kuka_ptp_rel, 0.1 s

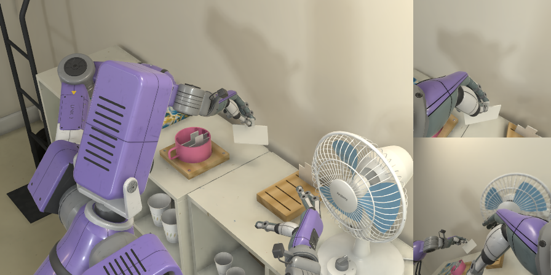R joints 43 52 10 131 -75 46 -133, 426 -132 1180, -5 98 -20, 95 10 28, 96, tips 15 -12 123, 21 106 124, 4 106 125, -13 107 122. L joints -10 121 44 119 -124 62 -48, 586 269 1117, 54 -33 -78, -60 -80 -8, 0, tips 14 -41 124, 24 -53 125, 6 -55 125, -10 -42 56. Torso joints 402. Camera -196 -1050 2168, 36 73 -58, 88 -48 -5

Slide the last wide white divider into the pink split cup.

L: PTP_REL {A1 1.53, A2 -1.50, A3 -1.04, A4 1.10, A5 -0.31, A6 3.51, A7 1.78}
